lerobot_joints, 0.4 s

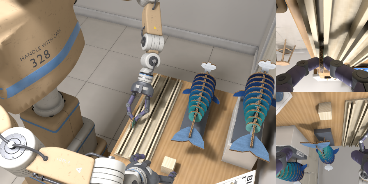R joints 80 25 -74 41 -71 29 -64, 543 -160 208, 11 74 -67, -99 15 1, 89, tips 0 -53 146, 0 53 146. L joints 75 38 -121 97 -11 8 -34, 353 95 49, 4 -72 -69, 100 5 0, 1, tips 0 8 146, 0 -9 146. Torso joints 565. Base. Camera 678 -601 1007, -28 63 -73, 91 41 0
{"right_j1.pos": 80.4, "right_j2.pos": 25.0, "right_j3.pos": -73.8, "right_j4.pos": 40.9, "right_j5.pos": -70.9, "right_j6.pos": 29.2, "right_j7.pos": -63.9, "right_grip.pos": 71, "right_thumb_x.pos": 0.0, "right_thumb_y.pos": -53.4, "right_thumb_z.pos": 145.8, "right_index_x.pos": 0.0, "right_index_y.pos": 52.7, "right_index_z.pos": 146.3, "left_j1.pos": 74.5, "left_j2.pos": 38.2, "left_j3.pos": -121.3, "left_j4.pos": 97.0, "left_j5.pos": -11.1, "left_j6.pos": 8.5, "left_j7.pos": -34.0, "left_grip.pos": 1, "left_thumb_x.pos": 0.0, "left_thumb_y.pos": 8.1, "left_thumb_z.pos": 145.9, "left_index_x.pos": 0.0, "left_index_y.pos": -9.4, "left_index_z.pos": 146.2, "t1.pos": 564.6, "forward.pos": 0.0, "left.pos": 0.0, "turn_left.pos": 0.0}

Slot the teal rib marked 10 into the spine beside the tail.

{"right_j1.pos": 80.4, "right_j2.pos": 25.0, "right_j3.pos": -73.8, "right_j4.pos": 41.0, "right_j5.pos": -70.9, "right_j6.pos": 29.2, "right_j7.pos": -63.8, "right_grip.pos": 71, "right_thumb_x.pos": 0.0, "right_thumb_y.pos": -53.5, "right_thumb_z.pos": 145.8, "right_index_x.pos": 0.0, "right_index_y.pos": 53.0, "right_index_z.pos": 146.3, "left_j1.pos": 76.5, "left_j2.pos": 41.9, "left_j3.pos": -118.3, "left_j4.pos": 104.2, "left_j5.pos": -12.4, "left_j6.pos": -0.4, "left_j7.pos": -26.4, "left_grip.pos": 0, "left_thumb_x.pos": 0.0, "left_thumb_y.pos": -4.9, "left_thumb_z.pos": 139.9, "left_index_x.pos": 0.0, "left_index_y.pos": 9.6, "left_index_z.pos": 137.2, "t1.pos": 564.6, "forward.pos": 0.0, "left.pos": 0.1, "turn_left.pos": 0.0}
